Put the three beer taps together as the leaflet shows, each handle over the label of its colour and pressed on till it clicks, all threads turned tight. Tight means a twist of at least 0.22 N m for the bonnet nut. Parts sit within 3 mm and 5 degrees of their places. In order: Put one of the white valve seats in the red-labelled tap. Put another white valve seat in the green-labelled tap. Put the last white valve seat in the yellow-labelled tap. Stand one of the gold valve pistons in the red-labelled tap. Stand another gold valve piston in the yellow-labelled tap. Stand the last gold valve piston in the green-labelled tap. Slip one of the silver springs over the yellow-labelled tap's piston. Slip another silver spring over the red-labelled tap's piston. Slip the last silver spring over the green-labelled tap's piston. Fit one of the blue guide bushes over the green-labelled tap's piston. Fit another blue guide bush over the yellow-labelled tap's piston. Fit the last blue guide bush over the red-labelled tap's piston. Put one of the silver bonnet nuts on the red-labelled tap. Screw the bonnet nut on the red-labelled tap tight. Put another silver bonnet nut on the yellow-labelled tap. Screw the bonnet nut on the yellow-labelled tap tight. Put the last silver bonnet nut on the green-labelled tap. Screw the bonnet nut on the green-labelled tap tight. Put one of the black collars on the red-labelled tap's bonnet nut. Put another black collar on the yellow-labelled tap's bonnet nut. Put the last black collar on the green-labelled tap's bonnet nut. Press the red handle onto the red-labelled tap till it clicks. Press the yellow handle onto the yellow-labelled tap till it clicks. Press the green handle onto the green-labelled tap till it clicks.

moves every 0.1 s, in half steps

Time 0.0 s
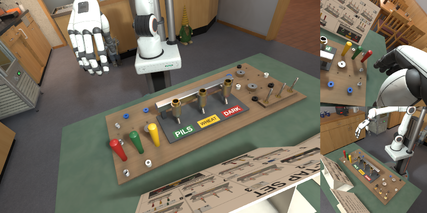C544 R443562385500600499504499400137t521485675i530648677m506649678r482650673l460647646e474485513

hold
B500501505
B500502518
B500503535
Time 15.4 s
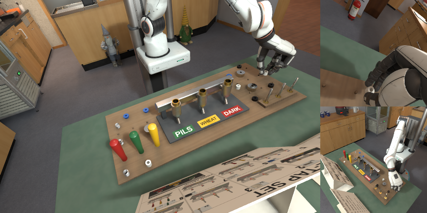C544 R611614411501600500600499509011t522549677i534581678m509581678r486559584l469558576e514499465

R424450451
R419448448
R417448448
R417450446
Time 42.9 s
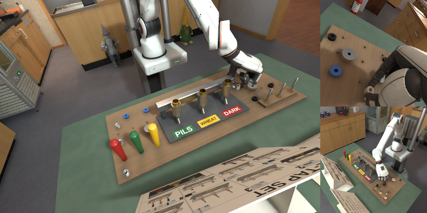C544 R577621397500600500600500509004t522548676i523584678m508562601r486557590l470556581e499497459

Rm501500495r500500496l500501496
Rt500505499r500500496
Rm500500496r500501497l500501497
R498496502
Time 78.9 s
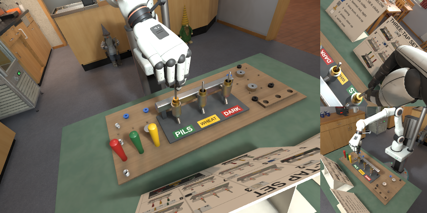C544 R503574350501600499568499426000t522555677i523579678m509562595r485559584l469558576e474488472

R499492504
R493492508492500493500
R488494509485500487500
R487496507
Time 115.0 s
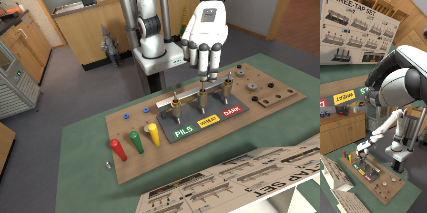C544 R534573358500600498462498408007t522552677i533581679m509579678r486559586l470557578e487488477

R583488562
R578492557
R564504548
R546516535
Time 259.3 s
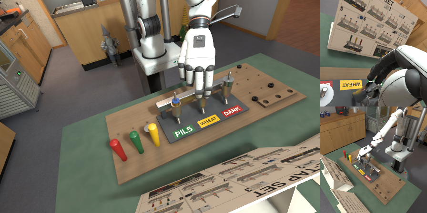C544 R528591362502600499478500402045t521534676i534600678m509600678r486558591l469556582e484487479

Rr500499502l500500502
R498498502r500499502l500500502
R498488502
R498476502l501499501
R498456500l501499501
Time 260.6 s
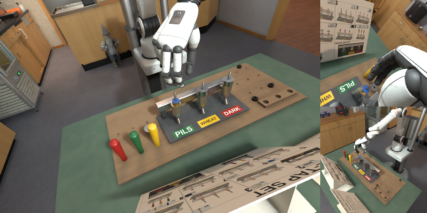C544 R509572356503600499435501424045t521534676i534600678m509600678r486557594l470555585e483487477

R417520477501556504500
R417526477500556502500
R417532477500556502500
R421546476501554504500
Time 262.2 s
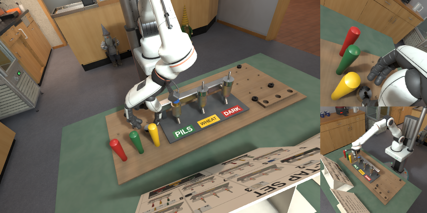C544 R473612345500600499400500505045t521534676i534600678m509600678r486557594l470555585e486506441

hold
R498508502
R498518502
R499530504
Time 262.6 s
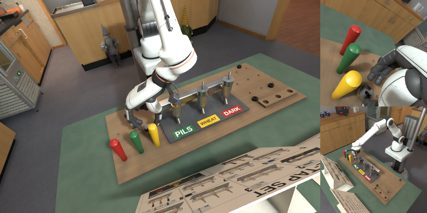C544 R473615345500600499400500505045t521534676i534600678m509600678r486557594l470555585e486507440

R499536504
R499530504
R500516502
R500504502
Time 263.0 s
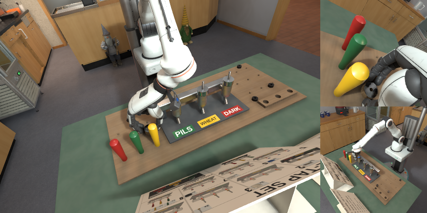C544 R473621345500600499400500505045t521534676i534600678m509600678r486557594l470555585e486509438

hold
hold
Rt501504500i500493499m500496500
hold
Rt500504500m500496500
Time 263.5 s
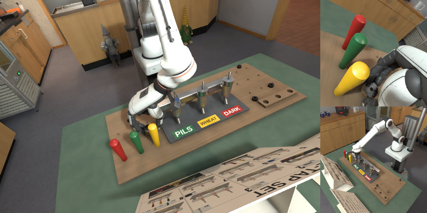C544 R473621345500600499400500505038t521536676i534595678m509597678r486557594l470555585e487509438

Rt500503500i500501500m500496500
Rt500503500m500496500
Rt500498500i500501500m500496500
Rt500501500m501500500
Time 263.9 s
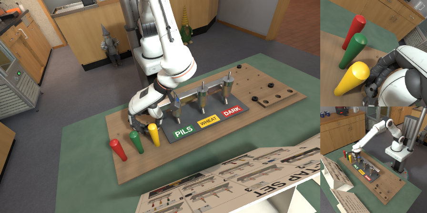C544 R473621345500600499400500505035t521538677i534595678m509593678r486557594l470555585e487509438

Rt500504499i499498500m500499499r500500499l500500499
Rt501506499i499497500m500499499r500500496l501500496
hold
Rm500497499r500500496l501501496
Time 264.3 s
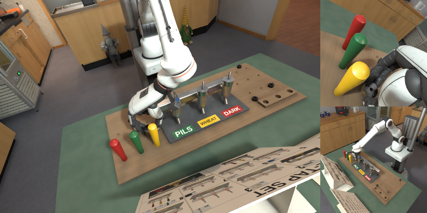C544 R473621345500600499400500505034t521539676i533594678m509593677r486557590l470555581e487509438

Rt500506499i500497499r500500496l501501496
Rt500507499m500496499r500501496
Rt500508499i500496499r500501496l501501497
Rm500496499r500501496l500501497
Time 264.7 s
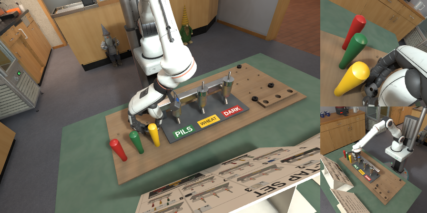C544 R473621345500600499400500505033t521539676i534594678m509592677r486557586l470557577e487509438

R498494502r500501496l500501497
R498484502r500501496l500501497
R500464502500494500500
R500444502500484500500r499502498l500501498
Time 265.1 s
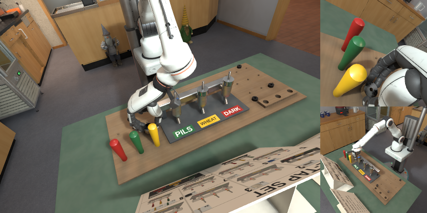C544 R473618345500600499400500503033t521539677i534594678m509592678r486558581l470558574e486507440

R502424502500472500500t500509498i499496499m500496499r499502498l500501499
R507408503500460500500t500510498i499495499m500495499
R513406505500454500500t501511497r500502499
R515416505500448500500t501512497i500494499m500494498
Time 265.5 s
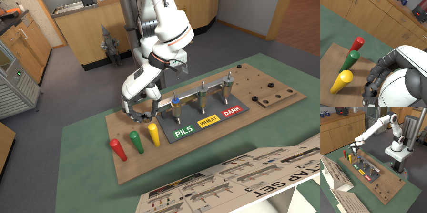C544 R475600346501600499403500476032t521540677i533593678m509592678r486560580l469559573e484497453

R517430504500446500500t501513497i499493499m500493498
R520440506500446500500
R522450507498446498500i499493498
R522456507498444498500
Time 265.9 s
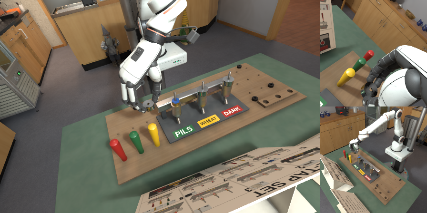C544 R479587346500600499422500438032t521540677i533593678m509592678r486561580l469559573e480490467

R520464508500446498500
R522470506500446498500
R522474506500446498500
R524478507500444498500
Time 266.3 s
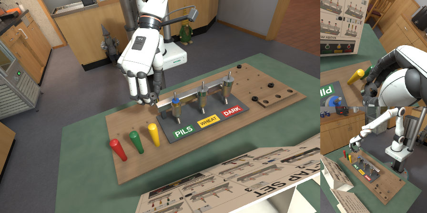C544 R484580348500600500454500411031t521540677i534593678m509591678r486561580l469559573e477487477

R524480507497446497500
R522484506497450497500
R520486506500452498500
R520488506500452498500
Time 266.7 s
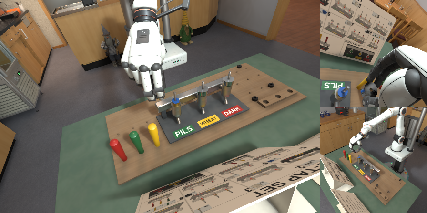C544 R490577349499600499492499400031t521540677i534593678m509591678r486561580l469559573e475486481

R522488506499452496500
R520488506501452496500
R520490506501452496500
R521490504501450496500
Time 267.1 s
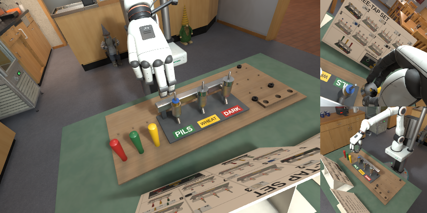C544 R494575350499600499524499403031t521540677i534593678m509591678r486561580l469559573e474486481

R524490505502448498500
R526492505502446498500
R526496507501448496500
R520500506501456496500
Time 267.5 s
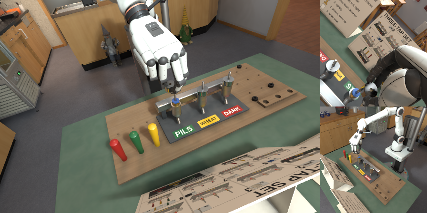C544 R499573351499600499561500420031t521540677i534593678m509591678r486561580l469559573e474487474

R515506505503464495500
R511510504503474497500
R504512501502486498500
R502508502502494498500
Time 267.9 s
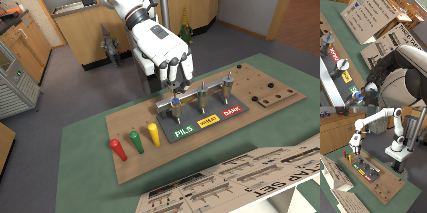C544 R502575351500600499579499438031t521540677i534593678m509591678r486561580l469559573e473489469

R500502502
hold
hold
R498502502
R498508502
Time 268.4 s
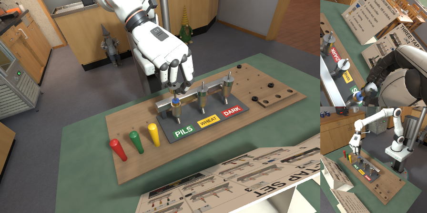C544 R502576351501600500579499439031t521540677i534593678m509591678r486561580l469559573e473489468

R498514502
R498518502
R498528500
R498534502
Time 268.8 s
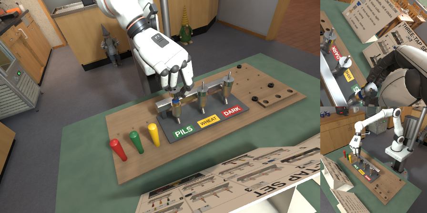C544 R502581351501600500579499439031t521540677i534593678m509591678r486561580l469559573e473490467

R500536502
R500532502
R500522502
R498510502
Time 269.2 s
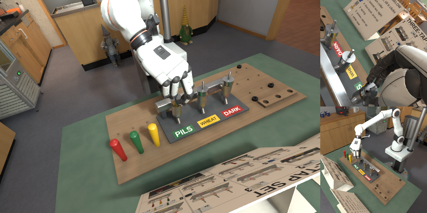C544 R502588351501600500579499439031t521540677i534593678m509591678r486561580l469559573e473490465

hold
hold
R498500500
R500496500
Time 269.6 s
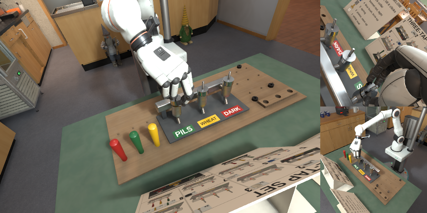C544 R502589351501600500579499439031t521540677i534593678m509592678r486561580l469559573e473491464

hold
R500494502t502513497i499494499
R501494504
hold
R499496504
hold
